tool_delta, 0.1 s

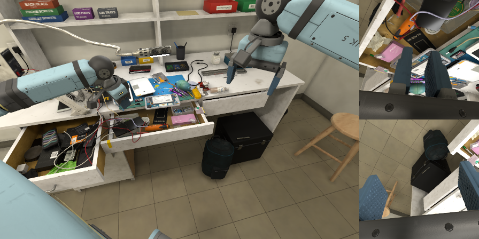R 186 223 379, 0 100 0, -86 0 52, 94. L -227 407 533, 14 97 21, -69 -6 73, 20. Camera 555, 0 69 73, 100 0 0

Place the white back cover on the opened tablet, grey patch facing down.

R500500500 L480516511502503505500
